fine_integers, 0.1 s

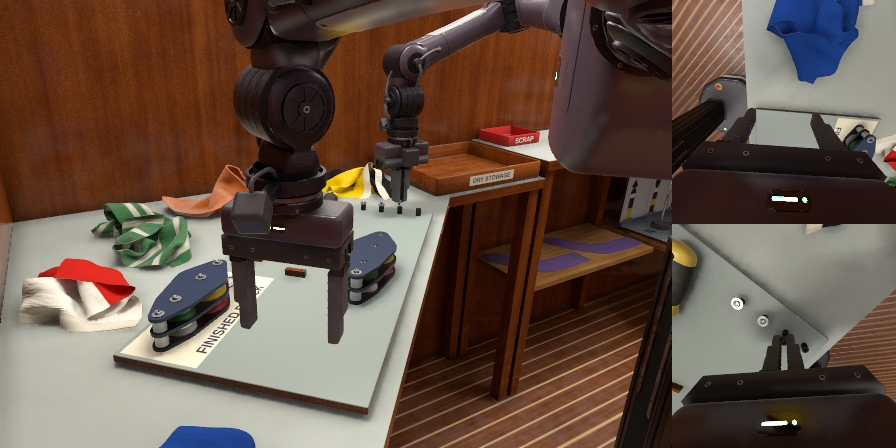R 395 -327 58, 0 0 -100, -74 -68 0, 7. L 385 346 147, 0 0 -100, 100 1 0, 79. Base. Camera 223 737 416, 27 -89 -37, -96 -29 0
39522,-32650,5837,-28736,12651,18,748,38550,34580,14692,22097,22299,10,7921,0,0,0

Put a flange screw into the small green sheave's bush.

39421,-31160,9088,-28953,12055,48,31,38496,34595,14709,22085,22286,-5,7921,-4,6,0
